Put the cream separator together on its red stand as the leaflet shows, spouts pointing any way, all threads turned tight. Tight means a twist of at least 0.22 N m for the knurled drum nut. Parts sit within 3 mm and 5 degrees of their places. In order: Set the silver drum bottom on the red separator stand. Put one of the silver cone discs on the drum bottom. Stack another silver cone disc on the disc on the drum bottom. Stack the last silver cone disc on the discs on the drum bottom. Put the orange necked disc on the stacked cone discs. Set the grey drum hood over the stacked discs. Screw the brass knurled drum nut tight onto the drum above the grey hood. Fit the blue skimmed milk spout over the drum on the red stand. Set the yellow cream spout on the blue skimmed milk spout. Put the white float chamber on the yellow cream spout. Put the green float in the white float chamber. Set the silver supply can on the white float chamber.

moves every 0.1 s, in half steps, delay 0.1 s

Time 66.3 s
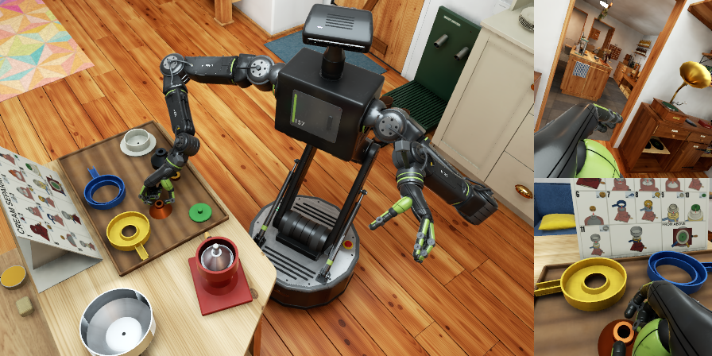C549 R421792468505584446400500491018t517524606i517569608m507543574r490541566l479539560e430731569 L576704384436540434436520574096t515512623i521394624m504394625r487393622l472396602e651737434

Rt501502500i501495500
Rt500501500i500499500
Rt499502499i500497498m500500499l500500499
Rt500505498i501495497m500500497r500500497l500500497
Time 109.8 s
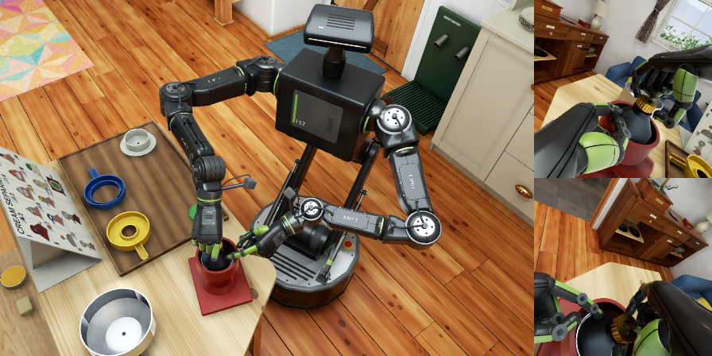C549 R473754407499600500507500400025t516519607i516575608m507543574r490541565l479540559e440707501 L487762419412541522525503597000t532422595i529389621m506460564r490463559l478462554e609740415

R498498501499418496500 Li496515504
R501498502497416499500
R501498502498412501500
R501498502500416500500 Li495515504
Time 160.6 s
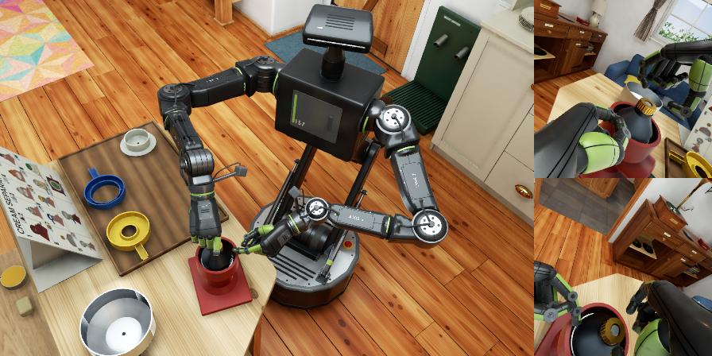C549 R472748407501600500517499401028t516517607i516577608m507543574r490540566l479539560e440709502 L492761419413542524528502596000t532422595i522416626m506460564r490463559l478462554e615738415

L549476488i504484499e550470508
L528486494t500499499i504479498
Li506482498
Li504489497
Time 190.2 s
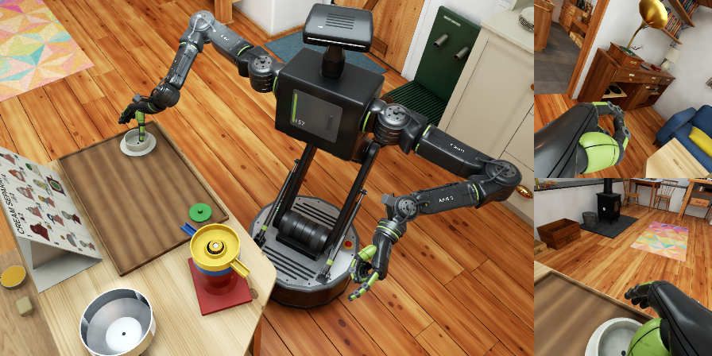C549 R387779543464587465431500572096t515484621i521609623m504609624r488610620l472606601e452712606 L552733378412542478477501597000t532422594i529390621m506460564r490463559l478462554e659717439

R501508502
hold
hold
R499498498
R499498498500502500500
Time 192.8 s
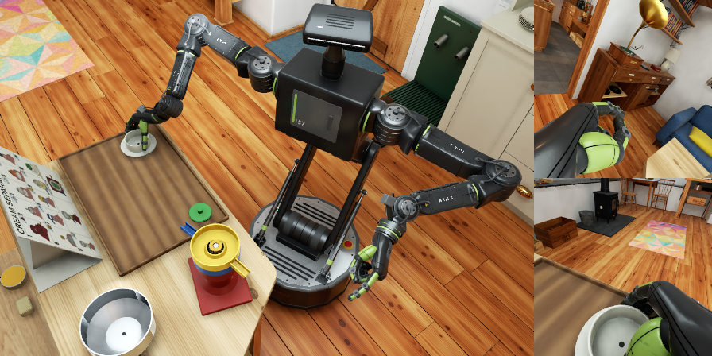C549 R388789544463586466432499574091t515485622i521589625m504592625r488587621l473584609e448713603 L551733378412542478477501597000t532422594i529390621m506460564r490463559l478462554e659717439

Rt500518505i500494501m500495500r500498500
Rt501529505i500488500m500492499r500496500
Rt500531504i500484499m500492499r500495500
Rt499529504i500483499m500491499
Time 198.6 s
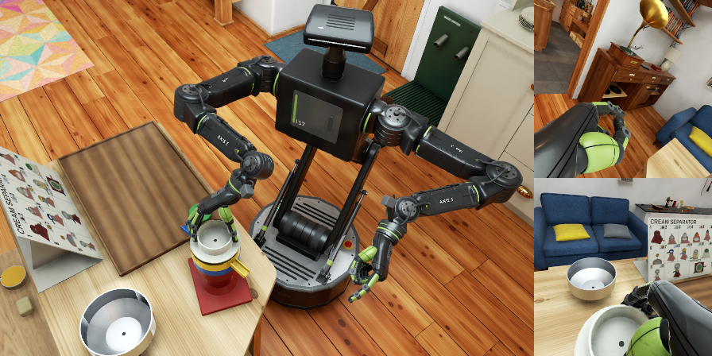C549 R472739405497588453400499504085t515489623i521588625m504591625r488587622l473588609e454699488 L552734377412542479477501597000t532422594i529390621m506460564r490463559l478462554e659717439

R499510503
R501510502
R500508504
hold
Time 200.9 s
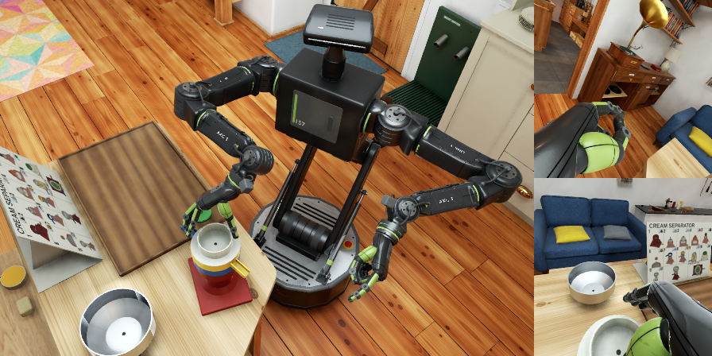C549 R471733405497588453400499504096t515487623i521604625m504607625r488608621l473602603e454697489 L552734377412542479477501597000t532422594i529390621m506460564r490463559l478462554e659717439

hold
hold
hold
Rm500499500
Ri499503499m500485500r500492501l499502499
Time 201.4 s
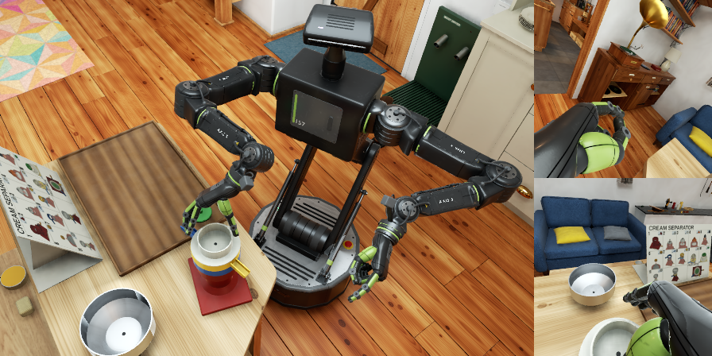C549 R472732405497588453400499504096t515487623i521604625m504607625r488608621l473602603e454696489 L552734377412542479477501597000t532422594i529390621m506460564r490463559l478462554e659717439

Ri497502499m501453486r500461497l501482505
Rt500501500i495502499m502441462r501436471l505449496
Rm502456453r502444452l507438470
Rm502482464r501472452l504458453
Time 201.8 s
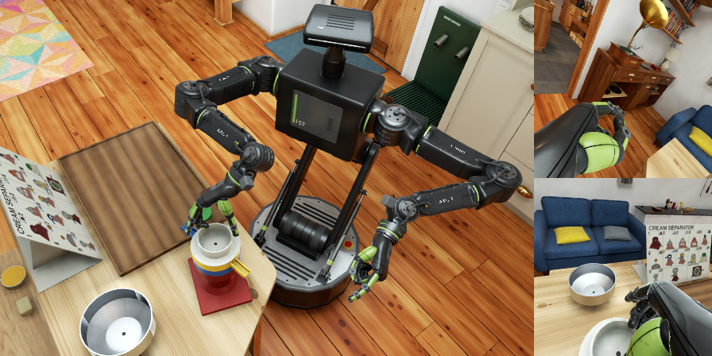C549 R472732405497588453400499504076t515488623i517606624m505552600r489554607l476566606e454696489 L552734377412542479477501597000t532422594i529390621m506460564r490463559l478462554e659717439

Rr501495472
Rr501500492l500500482
Rr501500498
R496498512t499516502i499491502m500500499r500500498e498492505
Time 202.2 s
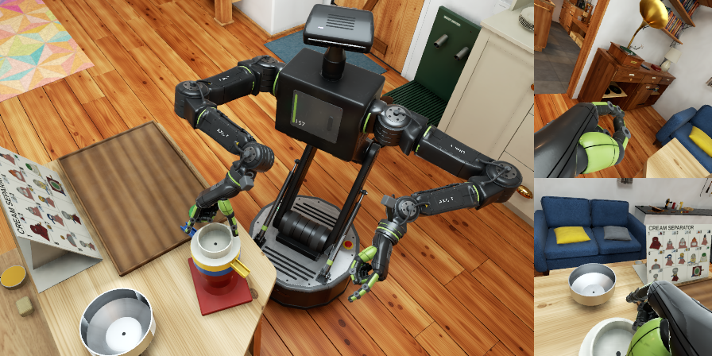C549 R472732405497588453400499504072t515488623i516606624m506544575r490540569l478539561e454696489 L552734377412542479477501597000t532422594i529390621m506460564r490463559l478462554e659717439

R487498533502504499500t499518502i499488502r500500497
R477496556504508499500t500516501i500488501
R466500578504512499500t500511500i500489500e463480544
R462508590506514500500t500512500i500489500e462466558
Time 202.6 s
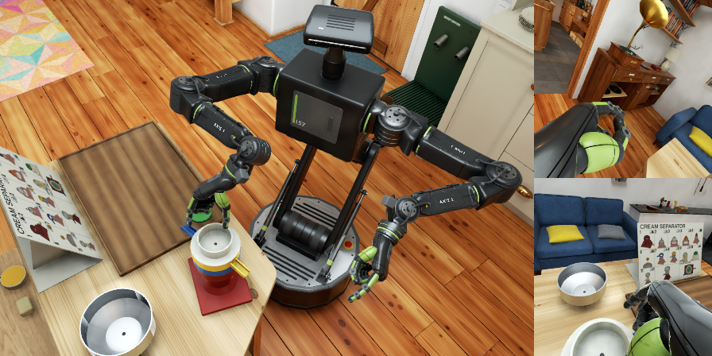C549 R468732413496589455400500508048t515506625i515593626m506544574r490540566l478539560e451695492 L552734377412542479477501597000t532422594i529390621m506460564r490463559l478462554e659717439

R462516596506516500500t500515500i500488500e467466558
R466530595508516499500t500512500i500489500e469470559
R470546589507514497500t500509500i500489500e471488552
R475560580506512498500t500503500i500488500e469512542
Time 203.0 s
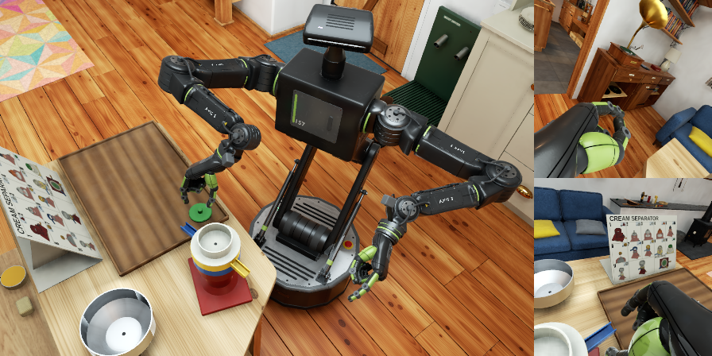C549 R460737433491591459402499519026t515520625i515579626m506544574r490540566l478539560e443688505 L552734377412542479477501597000t532422594i529390621m506460564r490463559l478462554e659717439

R479570574504510499500t500502500i500494500e470528533
R485574572504508499500t500499500
R489578571504506499500t501507499i501493499m500500499r500500499l500500499
R493578569504504500500t500502500i500497500m499500500r500501500
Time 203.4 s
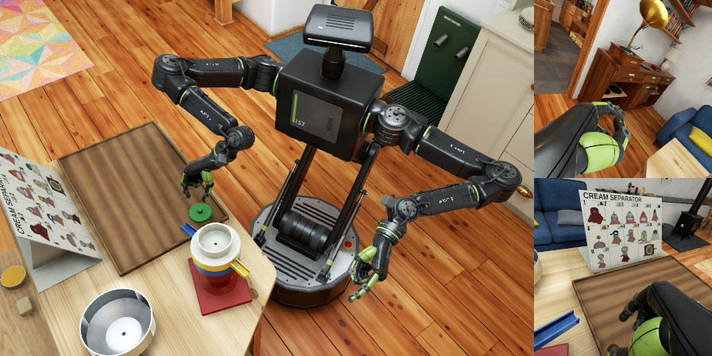C549 R456753449490592462403500526019t515523625i515571626m506544574r490540566l478539560e436693514 L552734377412542479477501597000t532422594i529390621m506460564r490463559l478462554e659717439

R494580569503504501500t501508498i501492498m500500499r500500499
R495580564502504499500t500499500i500502500m500500501r500500501
R496582557l501500500e483566522
R498578546502502499500i499504501e485586521
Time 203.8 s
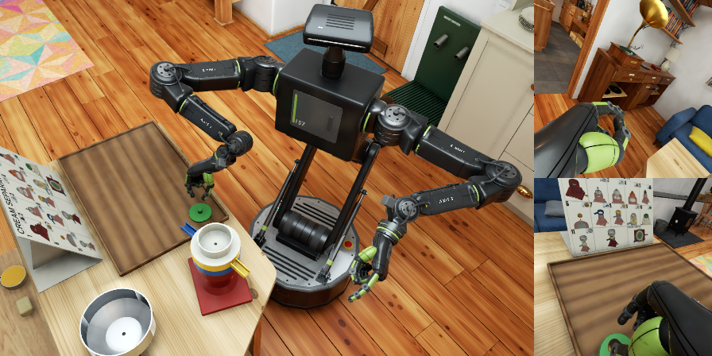C549 R455771463489593464404500528012t515528624i516566625m506544574r490540566l478539559e431703519 L552734377412542479477501597000t532422594i529390621m506460564r490463559l478462554e659717439

R499566530e491578516 Le500500500
R499546515500502500500e495554510
R500522506e499522503
Re500506500
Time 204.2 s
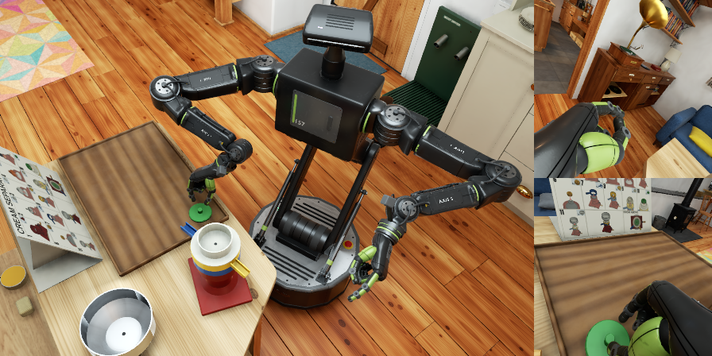C549 R455784469489593465404500529015t515526624i515569625m506544574r490540566l479539559e429719522 L551734377412542479477501597000t532422594i529390621m506460564r490463559l478462554e659717439

hold
hold
R497510497
R495526491
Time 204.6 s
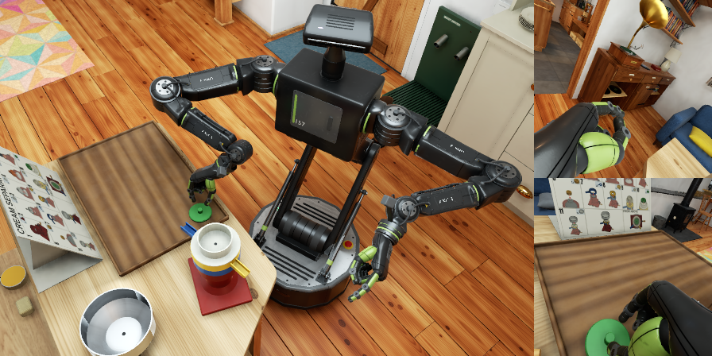C549 R455785468488593465404499530015t515526624i515569625m506544574r490540566l479539559e429720522 L552734377412542479477501597000t532422594i529390621m506460564r490463559l478462554e659717439

R497532493499500498500
R499530496t500505500i500495500
R500524500
R498516501i500495500
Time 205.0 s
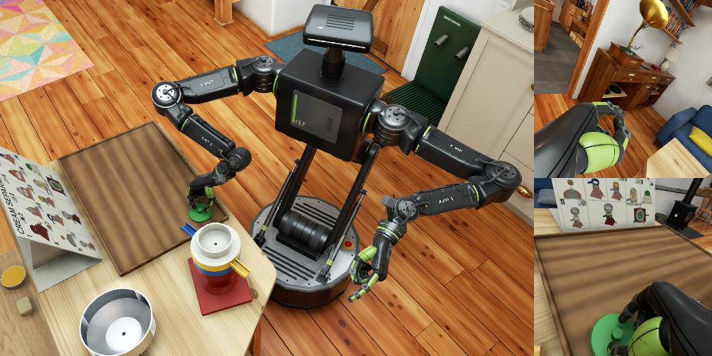C549 R454791467489593465404500530012t515528624i515567626m506544574r490540566l479539559e430723521 L552734377412542479477501597000t532422594i529390621m506460564r490463559l478462554e659717439

R499508503t500504500i500495500
Rt500503500i501495500
R501498502t500503500i501494500
Rt499504500
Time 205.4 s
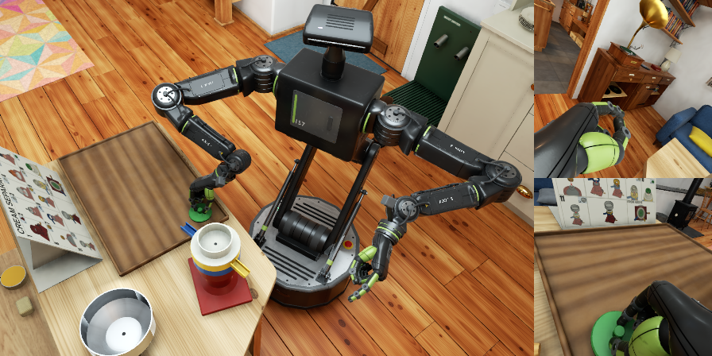C549 R454793467489593465404500530005t515532624i516561626m506544574r490540566l479539559e430724521 L552734377412542479477501597000t532422594i529390621m506460564r490463559l478462554e659717439

Rt500502499i500497499r500500499
Rt500506498i500493497m500500498r500500498l500500499
Rt501510497i501489496m500500497r500500497l500500497
Rt501512496i502489496r500500497l501500497
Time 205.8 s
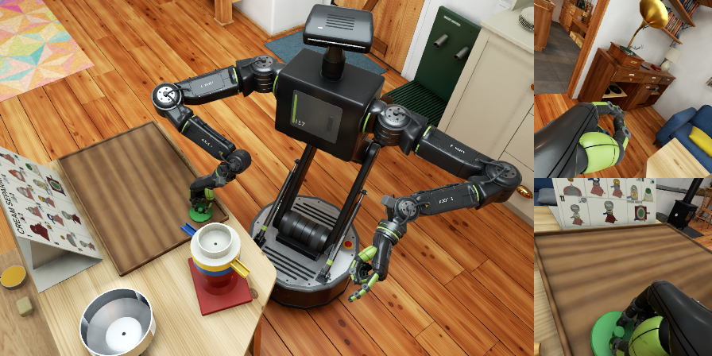C549 R455793467489593464404500530004t515532624i516559625m506544574r490540565l479539559e430724521 L552734377412542479477501597000t532422594i529390621m506460564r490463559l478462554e659717439

R499496503m500500497r500500497
R499486503m500500497r500500497l501501497
R501472502t501511497m500500497r500500497
R501452502m500500497r500500497l500500498
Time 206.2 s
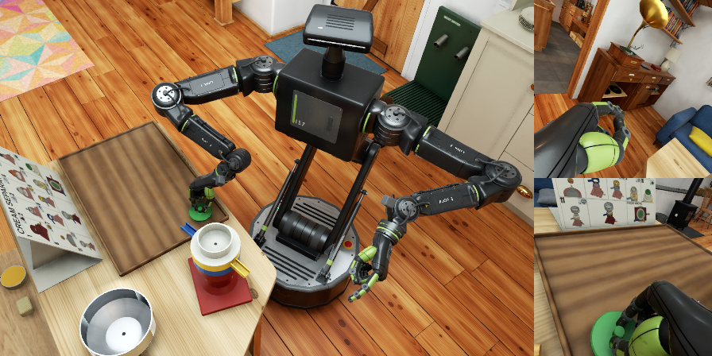C549 R454791467489593464404500530003t515533624i516559625m506544570r490540562l479539555e430724521 L552734377412542479477501597000t532422594i529390621m506460564r490463559l478462554e659717439

R499430503m500500497r500500497l500500498
R498410501
R499398498m500500497r500501498l500501498
R497396486e501444502
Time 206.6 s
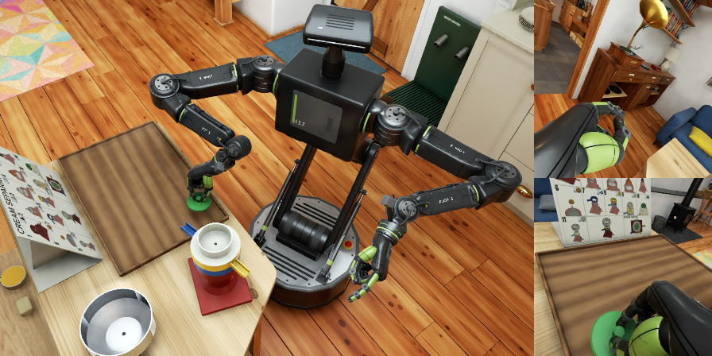C549 R454774467489593464404500530003t515533624i516559625m506544567r491540558l479540553e429718524 L552734377412542479477501597000t532422594i529390621m506460564r490463559l478462554e659717439

R491400471e508428493
R488410451500496500500m500501498r499501499l500501499e518412485
R482424432500494500500e522420479
R477442419500494500500e521454471
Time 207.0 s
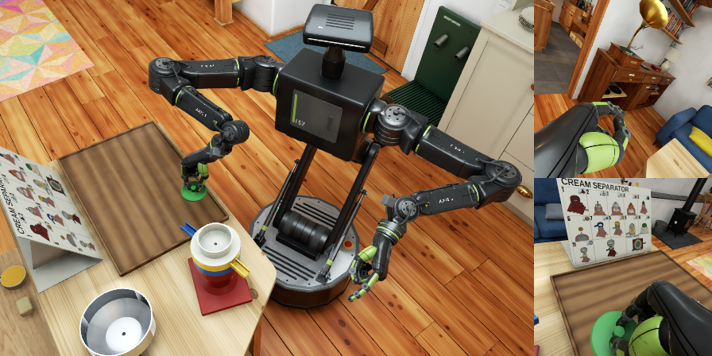C549 R452754458490593464404500528004t515533624i516559625m507545564r490541557l479541551e430702523 L552734377412542478477501597000t532422594i529390621m506460564r490463559l478462554e659717439

R475456409500494500500m500500499r500501499l500501500e521478460
R474462405498494501500e524486452
R475462402498494501500e527490449
R482458404498494501500e533488447
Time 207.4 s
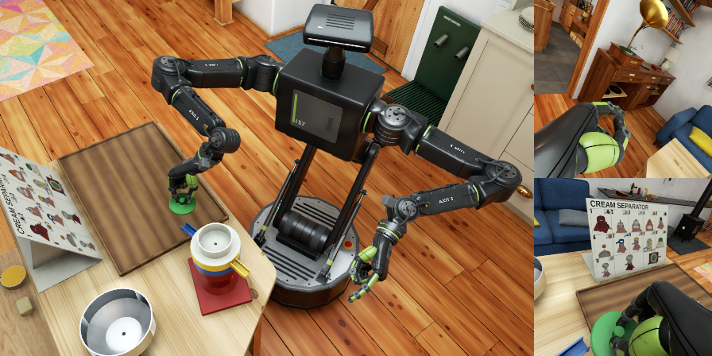C549 R446744435492593464403500523004t515533624i516559625m507545563r490542556l478542551e437694511 L551734377412542478477501597000t532422594i529390621m506460564r490463559l478462554e659717439

R491454409498490501500e536482450
R506446422498482501500
R524446435498474501500
R546462452496466501500
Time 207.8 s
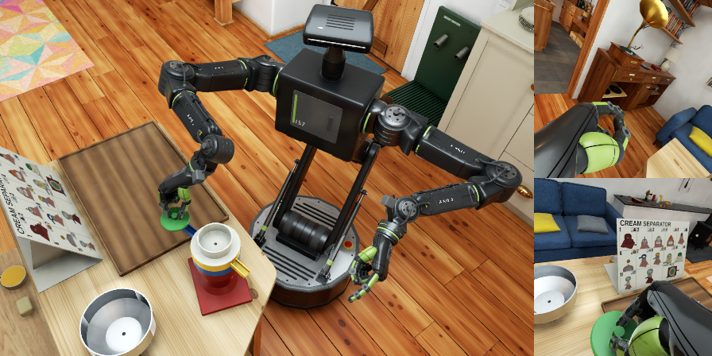C549 R447734419496593464401501514004t515533624i516559625m507545563r490542556l478542551e443691504 L552734377412542479477501597000t532422594i529390621m506460564r490463559l478462554e659717439

R565480462496464501500
R580494469498466501500
R585502471500468500500e524496474
R575506477500476500500
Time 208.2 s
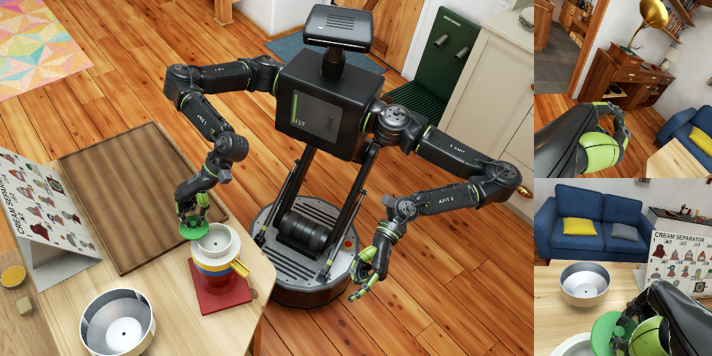C549 R462731410505593463401500488004t515533624i516559625m507545563r490542556l478542551e447690498 L552734377412542479477501597000t532422594i529390621m506460564r490463559l478462554e659717439

R556506485498484501500
R530504495
R507500502499496498500
R500498504
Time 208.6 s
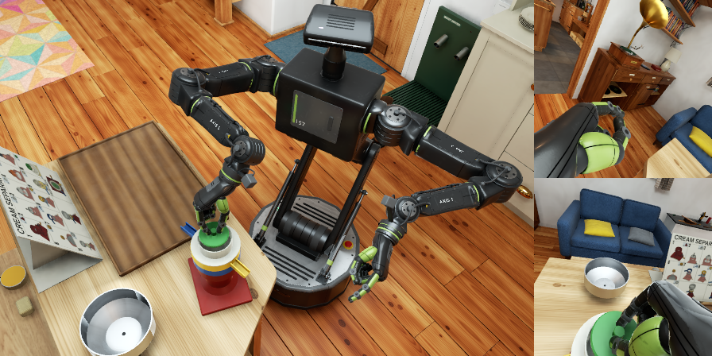C549 R473732406508593463403499478004t515533624i516559625m507545563r490542556l478542551e451690494 L552734377412542479477501597000t532422594i529390621m506460564r490463559l478462554e659717439

hold
hold
hold
R501506502
R501516502501500502500
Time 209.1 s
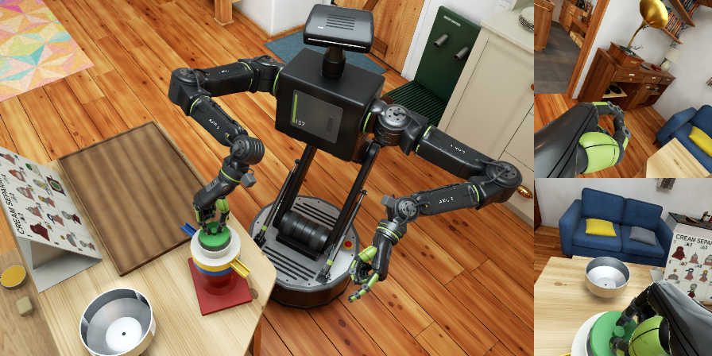C549 R473732407509593463403500477004t515533624i516559625m507545563r490542556l478542551e451690494 L552734377412542479477501597000t532422594i529390621m506460564r490463559l478462554e659717439

R500524504
R500528504
R499530503
R499528503
